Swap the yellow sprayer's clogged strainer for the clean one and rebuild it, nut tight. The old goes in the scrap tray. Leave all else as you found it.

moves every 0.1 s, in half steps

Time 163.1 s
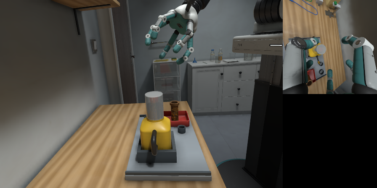C518 R518506382440573467452500588104t500440646i560481647m535549647r465549647l440481646e623393439

hold
hold
hold
Ri499500500l501500500
done
